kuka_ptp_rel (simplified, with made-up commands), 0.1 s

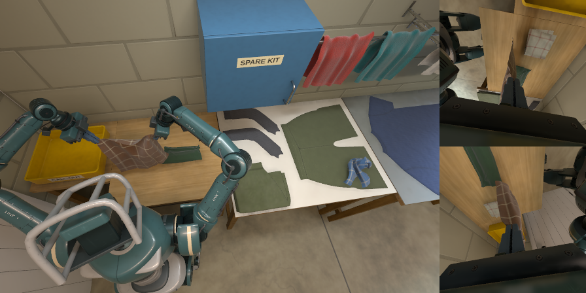R joints 147 34 -120 91 -26 76 -44, 417 -81 362, 1 47 -88, -100 0 -1, 2. L joints 145 41 -117 88 143 -92 134, 416 169 363, -1 -31 -95, 100 -1 -1, 2. Torso joints 322. Base. Camera -53 -295 1080, 48 -6 -87, -9 -100 2

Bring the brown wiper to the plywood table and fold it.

R: GRIP(0.0)
L: GRIP(0.0)
